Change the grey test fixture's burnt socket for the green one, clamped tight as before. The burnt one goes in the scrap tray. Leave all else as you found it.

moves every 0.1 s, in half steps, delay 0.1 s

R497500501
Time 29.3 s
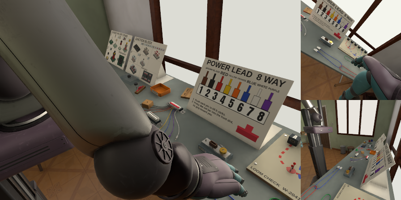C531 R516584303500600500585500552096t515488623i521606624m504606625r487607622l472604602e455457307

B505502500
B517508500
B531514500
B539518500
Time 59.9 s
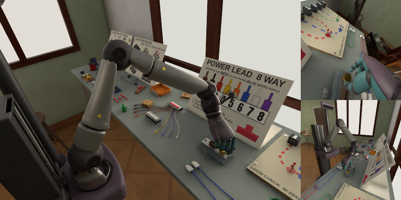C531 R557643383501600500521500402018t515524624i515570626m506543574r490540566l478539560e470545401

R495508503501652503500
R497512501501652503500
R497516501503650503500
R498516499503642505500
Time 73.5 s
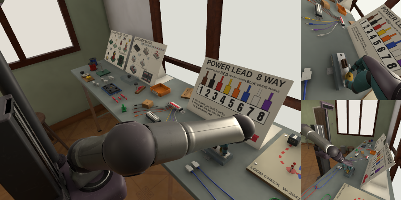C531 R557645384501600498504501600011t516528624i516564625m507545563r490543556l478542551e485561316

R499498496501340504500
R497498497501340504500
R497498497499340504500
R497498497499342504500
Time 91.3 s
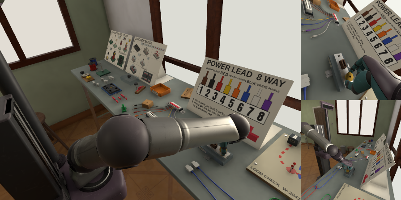C531 R557645384501600498517501598012t514527624i515563625m507545563r490543556l478542551e484561316

R499498496501340503500
R499498497501340504500
R497500497499340504500
R499498497499342504500
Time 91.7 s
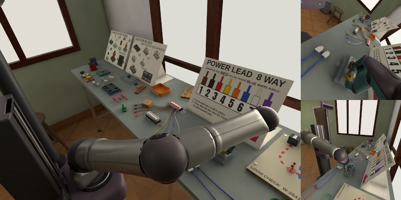C531 R557645384502600500427501568011t516528624i515564626m507545563r490543556l478542551e505580327

R499498497499368504500
R499496497499414504500
R499496497497458503500
hold
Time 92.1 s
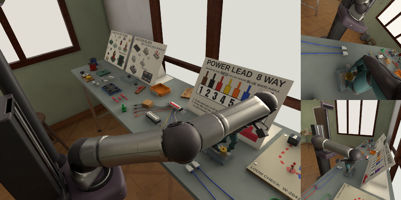C531 R557645384501600501401501511011t515528624i515564626m507545563r490543556l478542551e511582338

R498498499
hold
hold
R498490499
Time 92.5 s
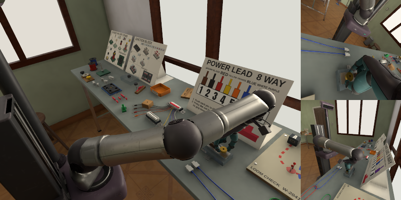C531 R557645384500600500400500504011t515528624i515564626m507545563r490543556l478542551e512582340

R499482497
R497470495500506500500
R497462489500516500500
R495468469500544500500
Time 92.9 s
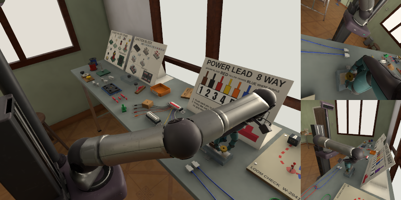C531 R557642383500600500400500506011t515528624i515564626m507545563r490543556l478542551e511581339

R495480446500578500500
R493490424500608500500e440476388
R491494411500628500500e416468370
R490496408502634501500
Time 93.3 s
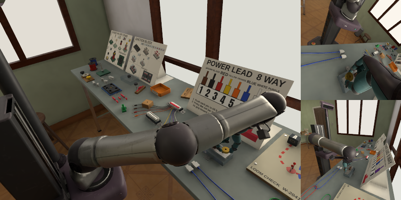C531 R557639377500600499408500538011t515528624i515564625m507545563r490543556l478542551e506578330

R491502413502630501500
R491518430502604501500
R493536449502576501500
R496552473503544499500
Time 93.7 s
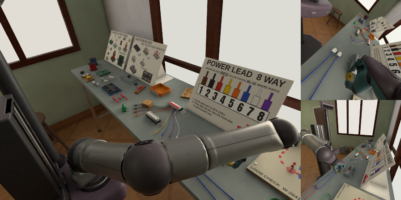C531 R556640363500600499454500589011t515528624i515564625m507545563r490543556l478542551e490571312

R496562486
R497562495
R498554499
R497540501
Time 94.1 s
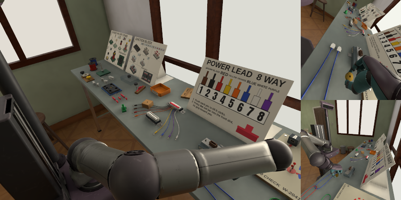C531 R555649359500600500472500596011t515528624i515564625m507545563r490543556l478542551e487573307

R497526501
hold
hold
hold
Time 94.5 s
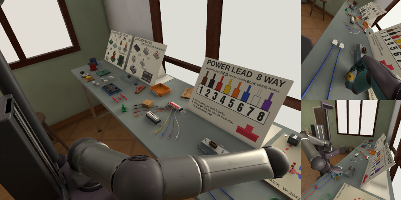C531 R555654359500600501472499596011t515528624i515564625m507545563r490543556l478542551e488575306

hold
hold
hold
R496500501
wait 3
R497498501t500506499i501494498
R497496501t500501500i500500501
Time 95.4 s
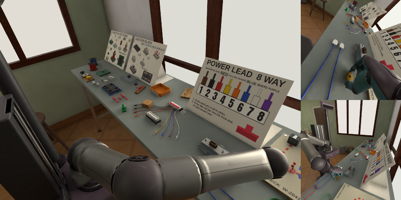C531 R555654359500600501472499596012t515527624i515564625m507545563r490543556l478542551e488575306

R497490501t500498500i500502500
R497482501t500496500i500504500
R497464501t500489500i500512499m500500502r500499502l500499501
R497448501t500483500i500518499m500500506r500500504l501497503
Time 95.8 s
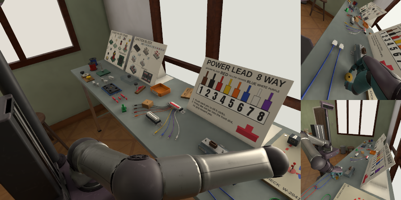C531 R555653359500600501472499596017t515524624i515567626m507545563r490543556l478542551e488575306

R497434501498502499500t500489500i500514500r500499504l501498505
R496432505500506500500m499500506r500497504l501499503
R495444522500524500500t500499500i500501500m499499505r500498504l500500502e475466505
R493460542500546500500m500499504r500499505l500500502
